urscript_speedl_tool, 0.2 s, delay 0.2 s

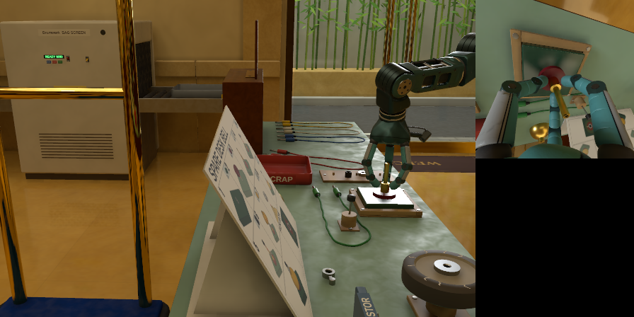R 351 383 1048, -10 96 -26, -35 -28 -89, 27, tips 0 -22 153, 19 11 152, -19 11 152. Base. Camera 1323, 0 29 96, 100 0 0

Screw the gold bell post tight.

speedl(in_tool([-0.005, 0.001, 0.000, -0.01, 0.59, -2.01]), a=5)
rq_move(208)
set_thumb([0.000, 0.000, 0.000])
set_index([0.000, 0.000, 0.000])
set_middle([0.000, 0.000, 0.000])
set_base([0.000, 0.000, 0.00])
